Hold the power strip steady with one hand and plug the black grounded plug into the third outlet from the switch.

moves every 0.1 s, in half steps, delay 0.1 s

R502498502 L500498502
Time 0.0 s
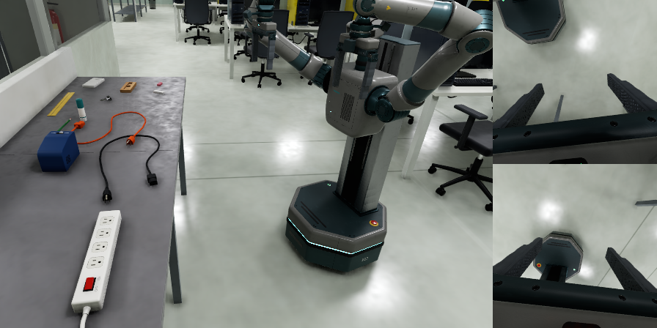C531 R519589610500600500458500591128e515561684 L589585519500600500543500410128e672534510

B501501500
B503504499
B507508498
R500500500 L502500500 B510512497
B514516496
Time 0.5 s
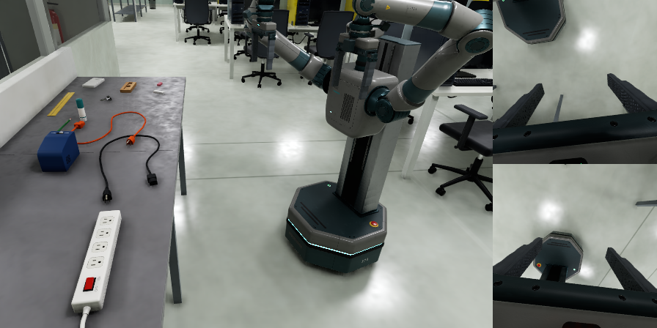C531 R519588608500600500458500591128e514561683 L587585517500600500542500409128e671534507

B517520495
B520524494
B523528493
B527531493
B530534492
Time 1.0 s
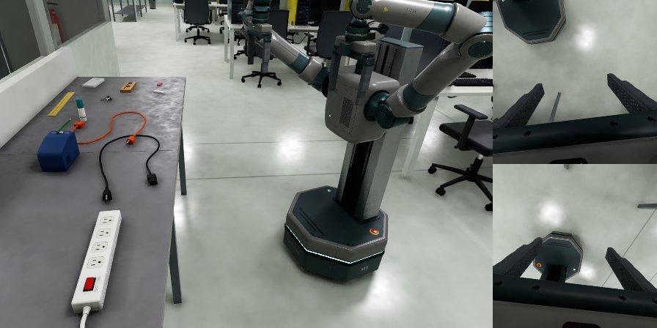C531 R514589595500600500460500592128e511561671 L581585502500600500540500409128e664534493

B532537491
B534541490
B537544489
B539546488
B541548488
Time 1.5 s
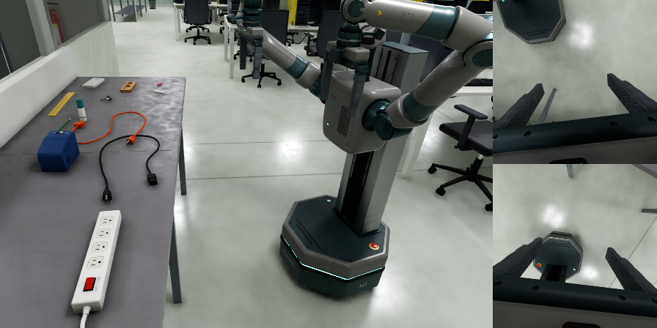C531 R505589572500600500463500593128e505561650 L568585478500600500537500407128e652534466

B543550488
B545552487
B546554487
B548555487
B549556486
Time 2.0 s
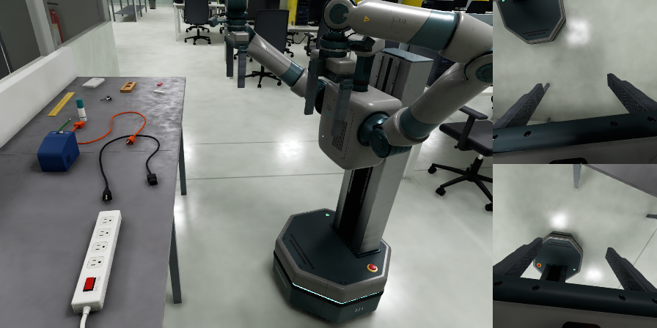C531 R491589544500600500468500595128e496561622 L550585446500600500533500405128e634534432

B549557486
B549557486
B549557486
B549557486
B549557486
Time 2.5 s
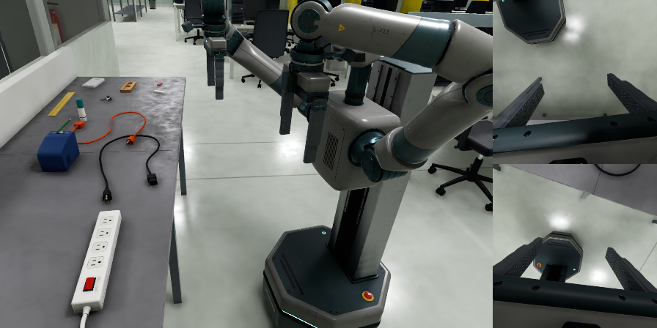C531 R474589511500600500473500596128e482561585 L527585410500600500527500404128e607534386

B549556486
B548556486
B547554487
B545553487
B543551488
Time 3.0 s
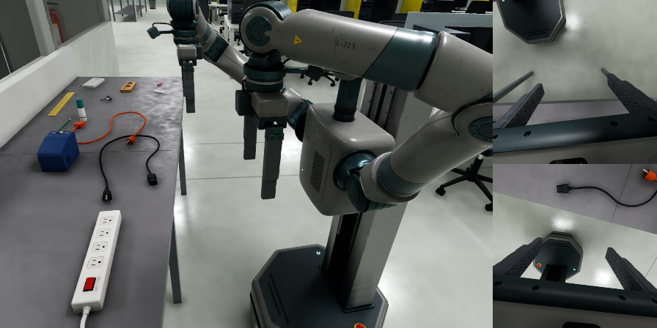C531 R458589484500600500478500597128e471561562 L507585381500600500523500403128e588534358

B542549488
B540546488
B538544489
B535542490
B533539491
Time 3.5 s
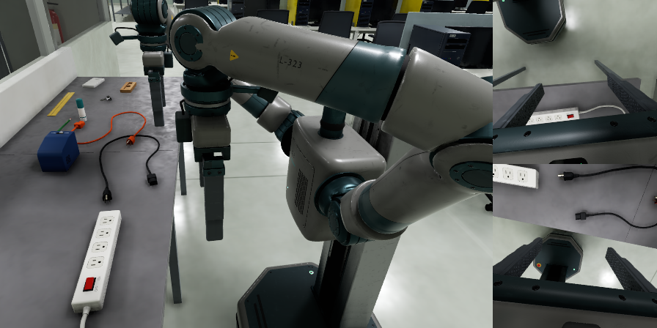C531 R442589461500600500482500598128e458561537 L486585356500600500518500402128e567534328

B530535491
B528532492
B524529493
B521525494
B518521495
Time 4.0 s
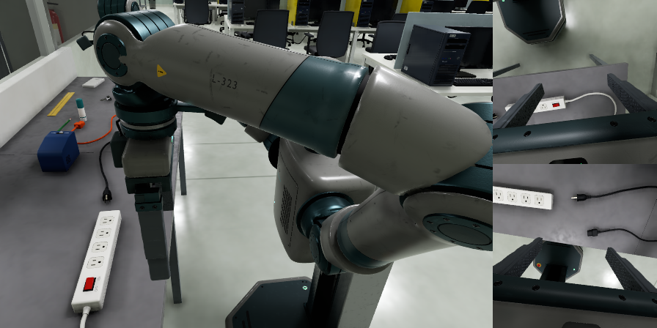C531 R431589445500600500485500599128e449561519 L472585338500600500515500401128e550534307

B515517496
B512513496
B508509497
B504506499
hold
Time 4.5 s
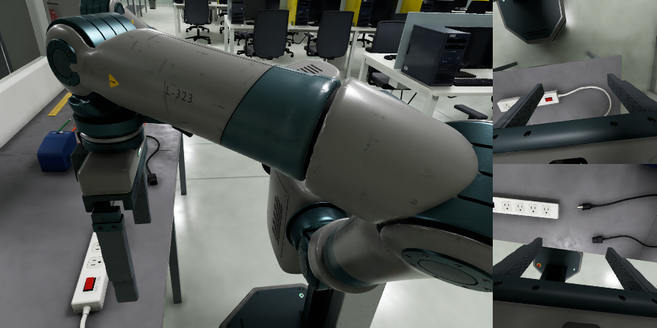C531 R426589438500600500486500599128e444561512 L465585331500600500514500401128e542534298

hold
hold
hold
hold
hold
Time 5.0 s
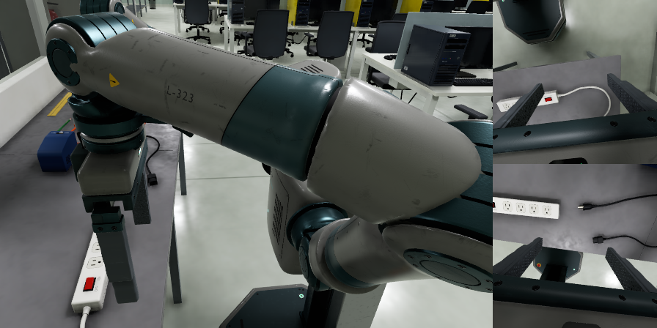C531 R426589438500600500486500599128e444561511 L465585331500600500514500401128e542534297

hold
R498506521500508500460e510496520 L496504509504492501460e485510489
R491514543500518500460e524490544 L487512517510484500460e475520477
R484524569500530500460e539484569 L477522527516474501461e465530469
R479530586500538500460e550482581 L471528535520466500500e462534465
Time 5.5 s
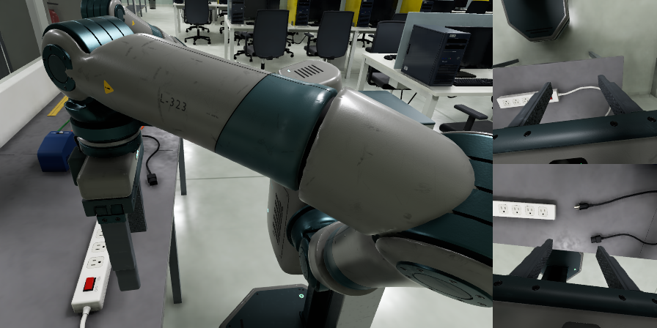C531 R425590442500600500492500600088e445560514 L464587332500600503519503402088e541535296

R477532597500542500460e557482586 L467532538522462499500e460538464
R476534599500542500474e559484584 L467532538524460499500e462540463
R476534599500544500500e549498578 L467532538524460499500e464542463
R476534599500544502500e536514574 L467532538526460499500e464540467
R476534601500544502500e527528572 L465532538526460497500e470534474
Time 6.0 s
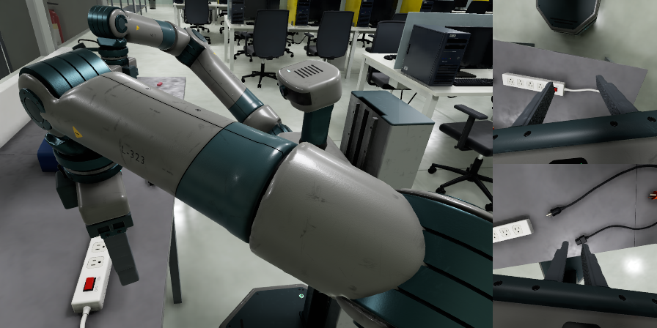C531 R420598461501600500522500597026e457557531 L457593340498598519546518413085e533542289

R476534601500544502500e525534568 L465532540525460495500e475526481
R476536599500544500500e524536564 L467532540525462493500
R476536599500544500500e525536560 L467532538527462492500e476526483
R476536599500544500500e524536556 L467530536527462490500e471536478
R476534599500544500500e526536554 L465530536527464490500e471536478
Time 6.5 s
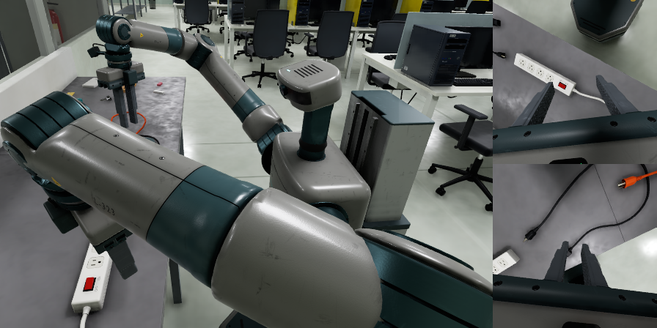C531 R414605482500600500552500585026e463563546 L449601348495593536569529434085e528548284

R476534599502544500500 L465530536526464488500
R476534599502542502500 L465530538528464488500
R476536599502542502500 L467530538528464486500e474532483
R478536599500544502500 L467530536528466486500e469542478
R478536599500544500500 L467530536527466484500e467542480
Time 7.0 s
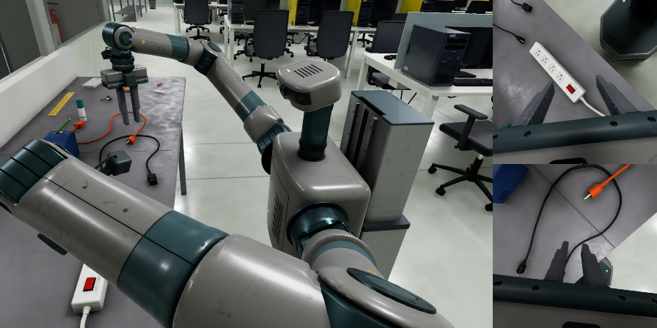C531 R408614505500600500578500562026e469573558 L441608357491585553587532463085e521556280

R475536597500544500500 L467530536529468482500e465542481
R475536597502544500500 L467528536529468482500e465546481
R475534597502544502500 L467530536528468480500e463554477
R478534599502544502500 L466530534528470480500e463558477
R476534599500544502500 L466530534530470477500e461560480
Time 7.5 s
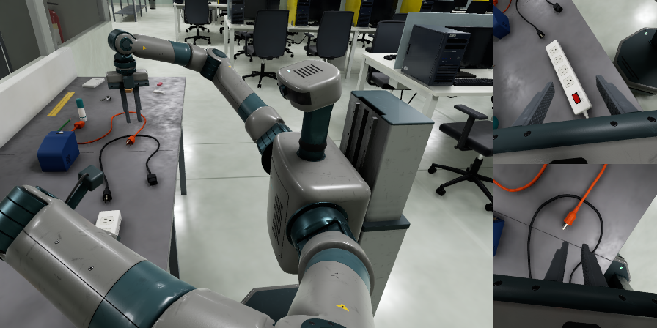C531 R403621524500600500593500537026e473578564 L434614363489575565596524488085e516563277

R476536599500544500500 L466528534530472477500e464558483
R475536597500542500500 L468528533530472477500e465550489
R480532588502538502500 L470524531526476478500e470540492
R482526577502534502500 L475522526523478481500e474530495
R486520560502528502500 L480516521519484486500e479522498
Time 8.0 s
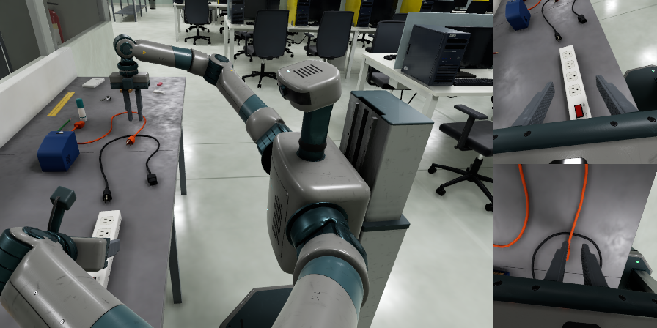C531 R398629544500600499600500508026e476584569 L427620371487563577599508511085e509574274

R489514545502520502500 L487512515514488489500e485516499
R495508526502512502500 L491506508509492494500
hold
R502498502500502500500
hold
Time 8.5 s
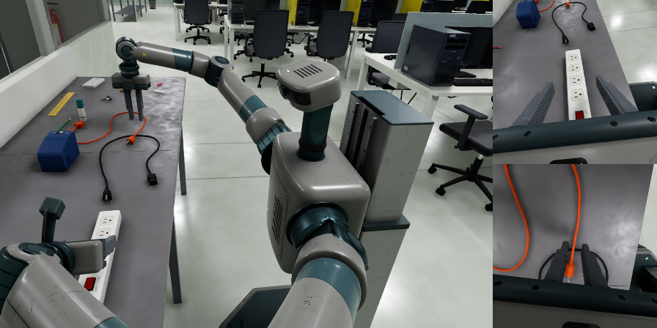C531 R396632551500600500600500496026e477586570 L424622373485558580598500518085e506577273

R502498500
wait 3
R504496497 L504498499
R504494497 L506496499
hold
R504496499 L504498499
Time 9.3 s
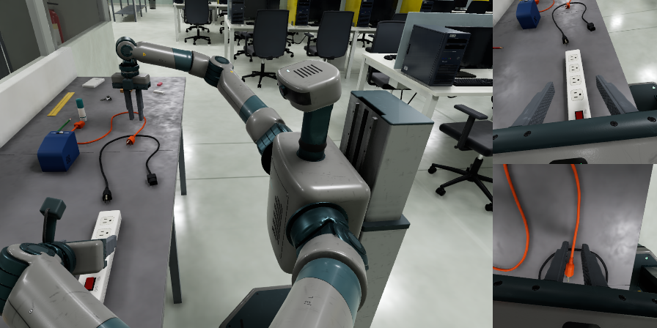C531 R397631551500600500600500496026e477586570 L424622373485558580598500518085e506577273

hold
hold
R502516498500500500494 L501508504500500500488
R499536496 L500520508
R499556496 L499530513
R499564496 L497536515
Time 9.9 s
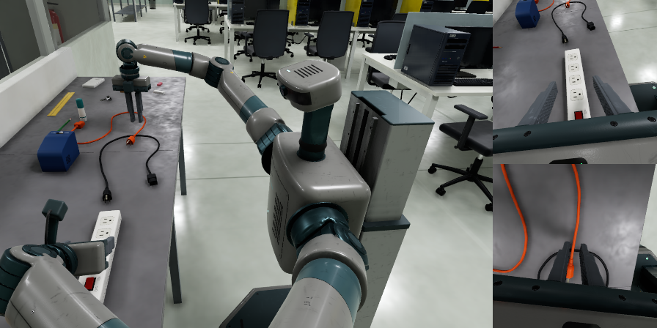C531 R397635551500600500600500496020e477587570 L424624374485558580598500518073e506577273

R501556496 L497538515
R503544495500500502500e503512505 L497538515
R503528493 L499540515
R502516491 L499540513
R503508483 L500540510
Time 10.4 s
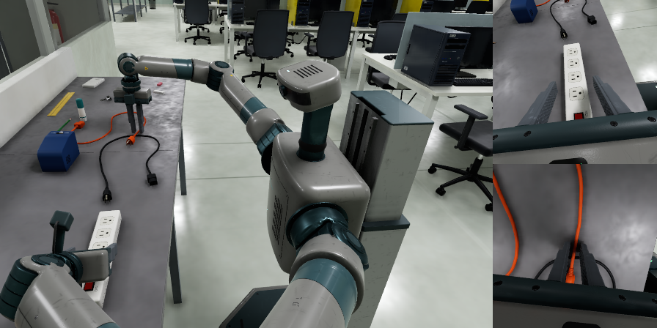C531 R396645550500600500600500496020e478591572 L423632377485558580598500518073e502579274

R501502473 L500540508
R501498455 L501536504
R500496443 L500530502
R500498443 L502522502
R501498455 L502516502502500500490
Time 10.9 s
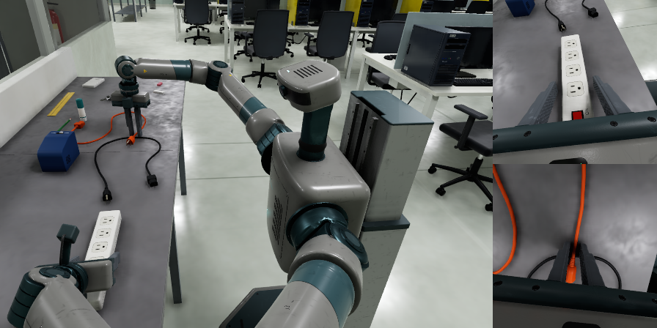C531 R396646543500600500600500496020e476591571 L423640379485558580598500518073e499582274

R502498471
R503498483
hold
hold
hold
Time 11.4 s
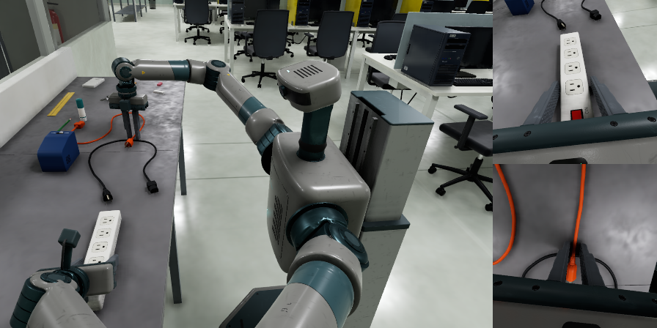C531 R396646538500600500600500496020e474590570 L423642379485557581598500518063e499584274

R502498498500500500490 L502498498500500500460
R502498498500500500490 L502498498500500500460
R502498498500500500495 L502498500498500500490
R502498500500500500495 L502498500498500500490
L502498500500500500490
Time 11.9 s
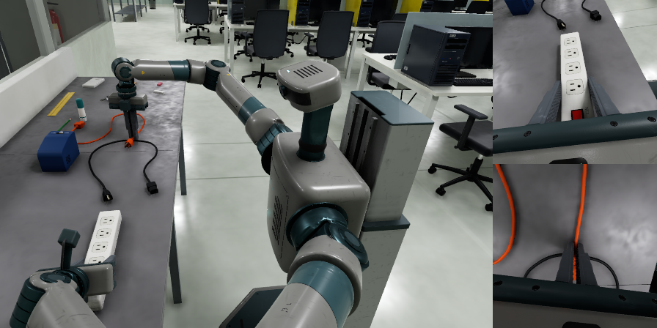C531 R396646537500600500600500496006e474590570 L423642379485557581598500518052e499584274

hold
hold
R502498500500500500490
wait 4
R501496484
R501496467500498500500
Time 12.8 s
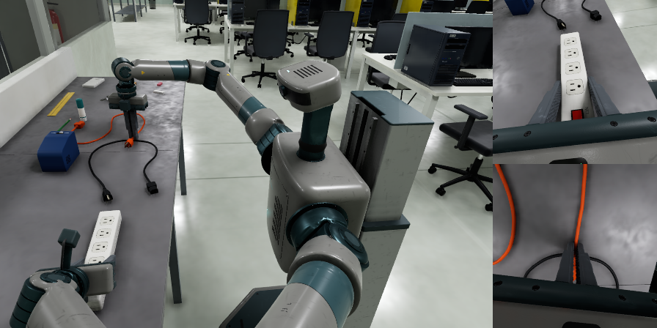C531 R396646537500600500600500496005e474590569 L423642379485557581598500518052e499584274

R500496463
R502494471
R501482487
R503470505
R504470536e511490504
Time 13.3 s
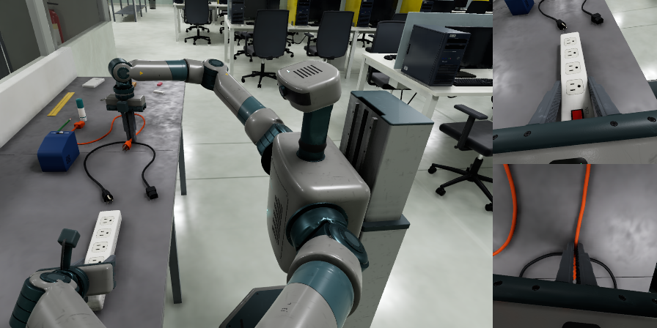C531 R396645532500600500600500496005e472589568 L423642379485557581598500518052e499584274

R504478567
R504492589
R505502591
R505514571
R505520542
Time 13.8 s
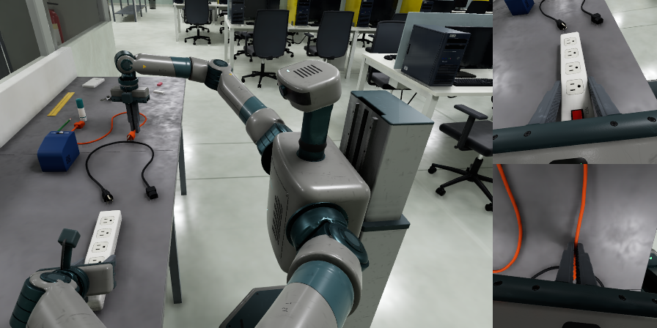C531 R396642547500600499600500497005e476589571 L423642379485557581598500518052e499584274

R502518518
R501512506
R502506502
R504502499
hold
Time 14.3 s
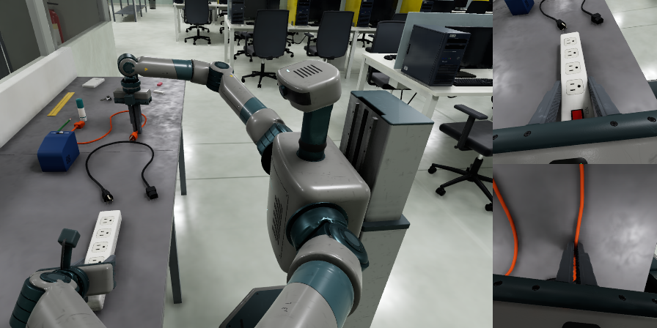C531 R396646551500600500600500497005e477592572 L423642379485557581598500518052e499584274

hold
hold
R502498500500500500526
hold
hold
hold
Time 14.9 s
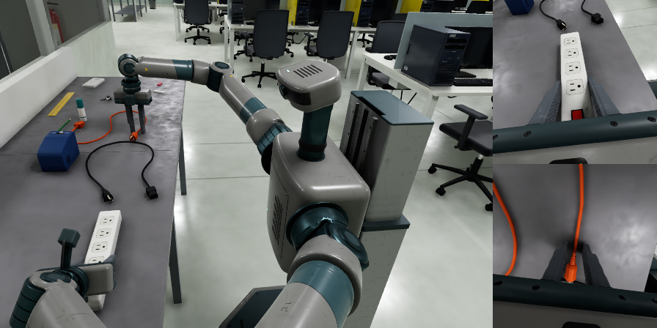C531 R396646551500600500600500496031e478592572 L423642379485557581598500518052e499584274

R502484491498498498528
R502460479495496497500
R505436454489492494500
R504422423483486489500e468458464
R508426392477478487500e454456455
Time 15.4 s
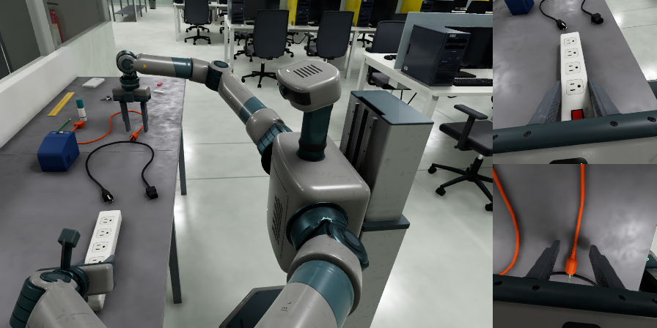C531 R396641548502600497600498498059e476590571 L423642379485557581598500518052e499584274

R507440370472474483500e448462450
R509458357468474484500e445476450
R508474353466474485500e443488451
R509484351466474485500e445498452
R509490351464474485500e443504451
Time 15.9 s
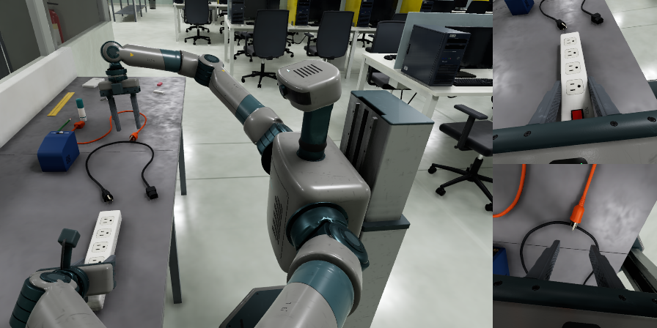C531 R397630522514597479598489517059e467583562 L423642379485557581598500518052e499583274

R509494351465474487500e443510451
R508496351463476487500e445514450
R508498351461476490500e443520451
R507498349461476490500e444524448
R508498351460478492500e444528448
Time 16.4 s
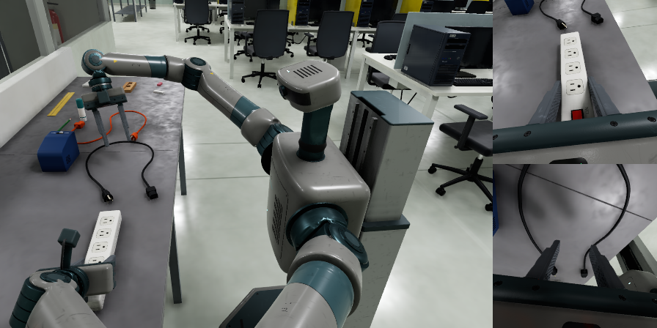C531 R398629491529587460592487538059e456585552 L423642379485557581598500518052e499583274

R508498351460478492500e446532446
R507498360460482492500e448536448
R506498374464484493500e452534449
R507498396471488496500e460530455
R505496419477490497500e470526463
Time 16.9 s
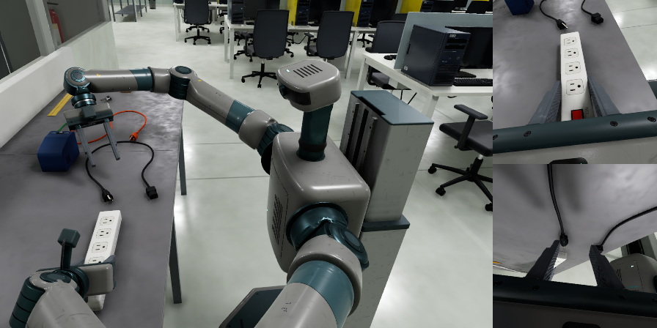C531 R399629461541572444584495554059e445590541 L423642379485557581598500518052e499583274

R505498446483492497500e478520472
R502498471
hold
hold
hold
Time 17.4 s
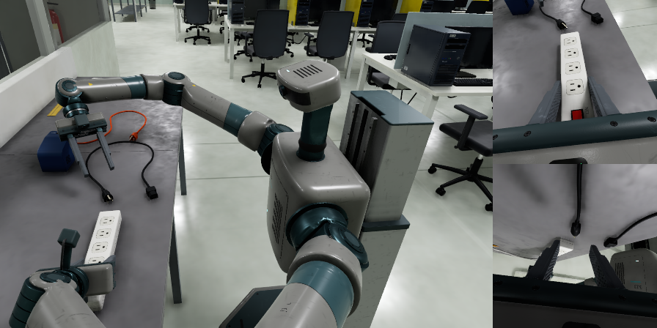C531 R400629449546564438581500559059e441593536 L423642379485557581598500518052e499583274

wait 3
R502498502
hold
hold
R511514492500500502486
R517532482
R523548473500498500500
R524556470498498500500
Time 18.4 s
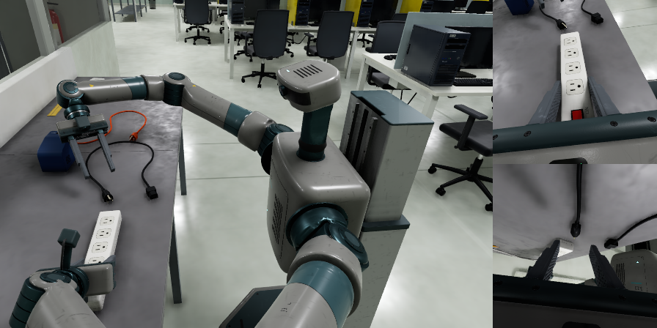C531 R401631448545565438581500559059e441594537 L423642379485557581598500518052e499583274

R521556473
R515552483
R508540490
R507530494
hold
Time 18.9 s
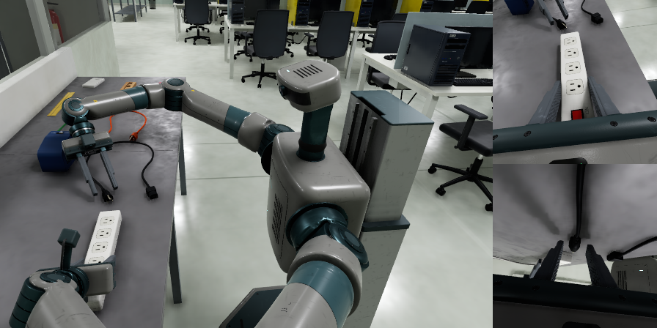C531 R404642443546564438580501560045e440600538 L423642379485557581598500518052e499583274

R504506499
hold
hold
hold
R502498500500498500460
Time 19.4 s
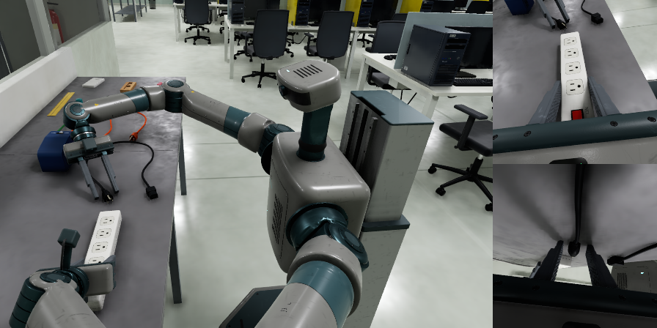C531 R404644443546564438580501560045e440601538 L423642379485557581598500518052e499583274

R502498500500498500460
R502498500500500500463
Re499492496
hold
hold
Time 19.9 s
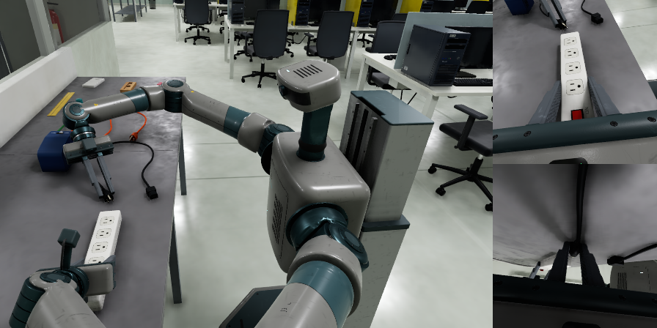C531 R404644443546564438580500560021e440601538 L423642379485557581598500518052e499583274

hold
hold
R502480500502498502500
R504462497505496503500
R505438493510494508500
R508428488517490513500
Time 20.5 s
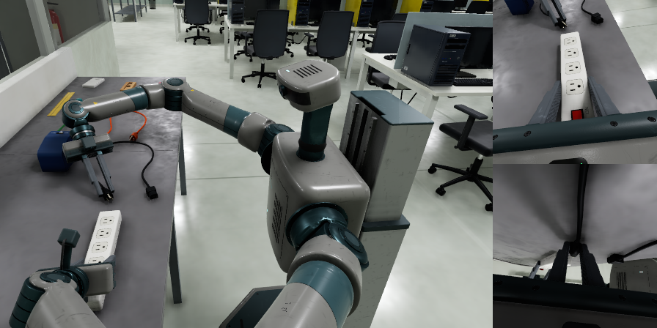C531 R404642443546565439580500561021e440598537 L423642379485557581598500518052e499583274

R510432481523486520500
R512448477528482525500
R511464475530480528500
R511472475531480530500
R509474476531480532500e501428436
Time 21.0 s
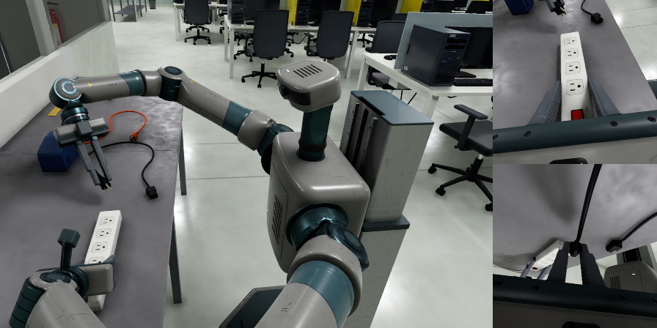C531 R406630439541579455573501568021e439585528 L423642379485557581598500518052e499583274

R509474476529480533500e505426436
R509474474530480535500e507430437
R509474474528478535500e510436439
R511474473526478535500
R511476473523476534500
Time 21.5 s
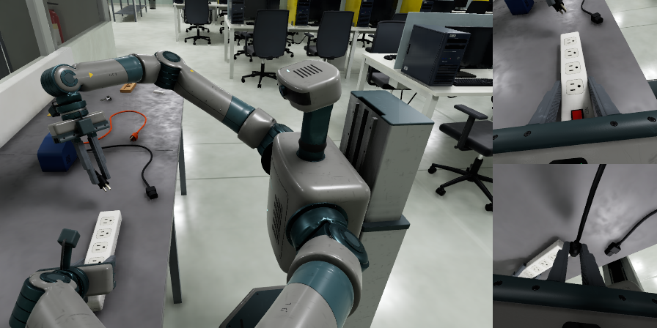C531 R407625433525595480562500578021e440570516 L423642379485557581598500518052e499583274

R515480472522474534500
R516484470519472533500
R520486467517470533500
R522488467515468534500
R521488465513468534500
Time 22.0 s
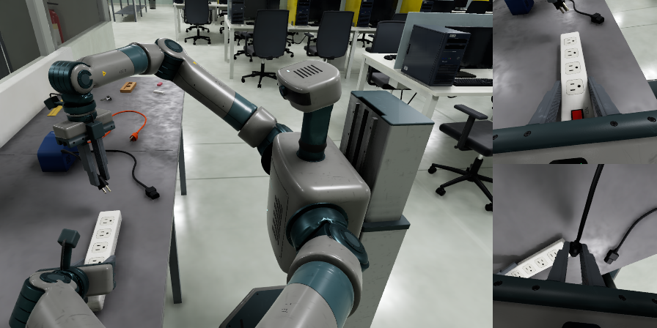C531 R410622427504600498546500589021e443560506 L423642379485557581598500518052e499583274

R521488465511468534500
R521488465511468532500
R521488463509468533500e522464469
R521488463507468535500
R522488461505468536500
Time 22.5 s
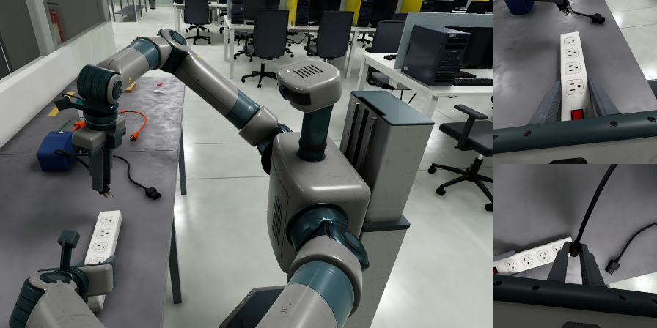C531 R414619419479598505524500597021e447552499 L423642379485557581598500518052e499583274

R522488459504468536500
R522492457503468534500
R518502451501468535500
R515514446499468535500
R513526444499470533500
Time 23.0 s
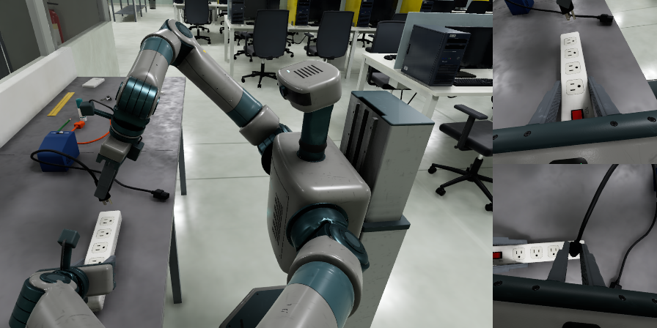C531 R418618410454589500501500600021e451546494 L423642379485557581598500518052e499583274

R509536447498474529500e496500460
R507540456496478521500e492506463
R505536466497484515500e489508470
R506522480498490509500e490510482
hold
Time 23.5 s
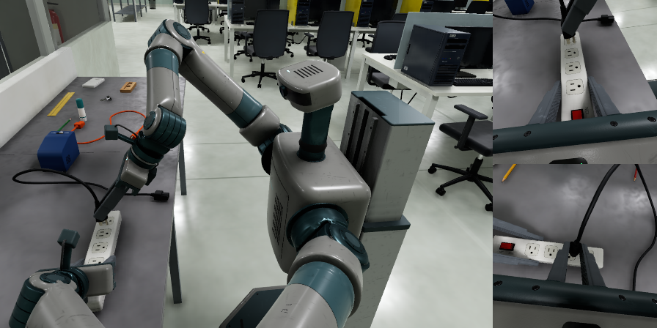C531 R419625399439578490483500598021e451545486 L423642379485557581598500518052e499583274

R502502500
hold
hold
hold
hold
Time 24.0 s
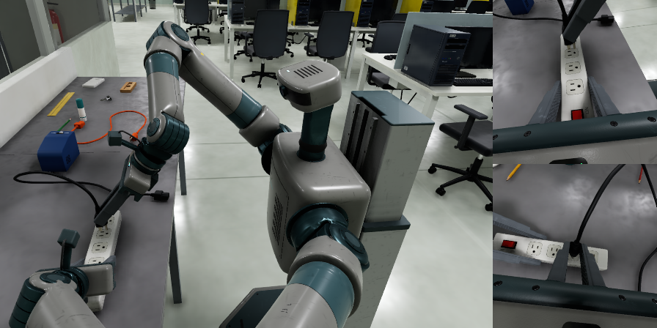C531 R420627398437577488481500598021e450546485 L423642379485557581598500518052e499583274

R501498504500500502500
hold
hold
hold
R502502502498500500500
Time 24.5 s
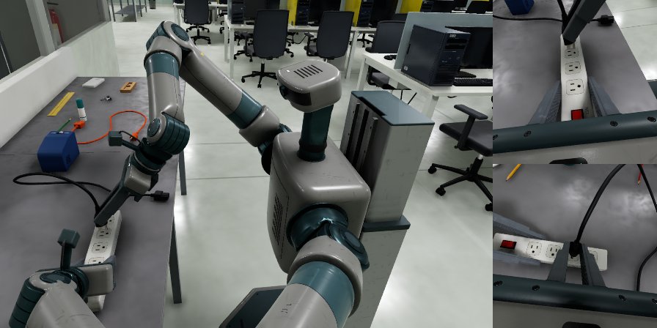C531 R419627398437577488481499598021e450546485 L423642379485557581598500518052e499583274

R500508500
R500512500
R500512500
R502510502
R502510502
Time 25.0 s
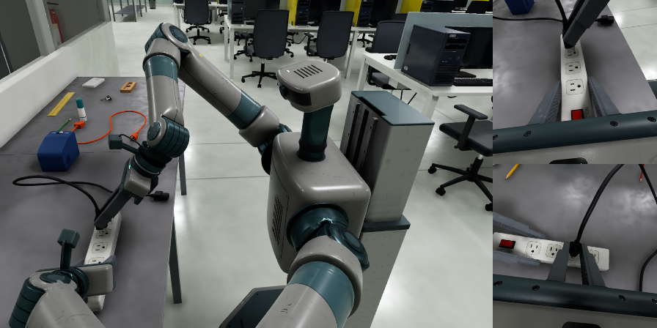C531 R419629398437577488481500598021e449547485 L423642379485557581598500518052e499583274

R502510502
R502512502
R503514504
R503516504
R503518504
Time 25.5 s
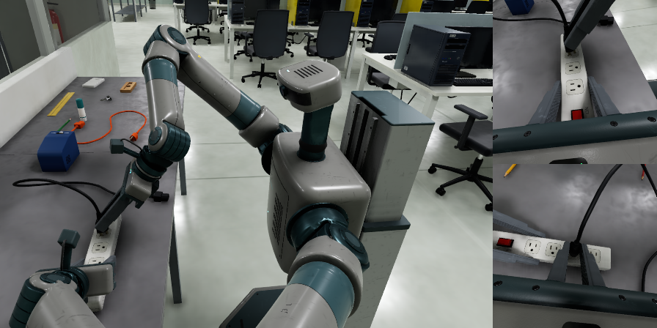C531 R419632398437576487481500598021e448548484 L423642379485557581598500518052e499583274

R505522503
R505528503
R505530503
R505534503
R505538503
